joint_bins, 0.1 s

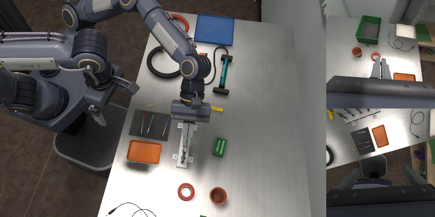R joints -21 12 1 88 -19 87 24, 415 -163 337, 0 0 -100, 0 -100 0, 110. L joints -17 62 21 45 -2 54 -53, 646 -157 251, 18 -68 -71, -97 -26 0, 2. Torso joints 525. Camera 679 -419 939, -18 44 -88, 93 37 -1

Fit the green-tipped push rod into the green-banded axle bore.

128 128 128 128 128 128 128 255 129 130 128 131 128 124 126 1 128
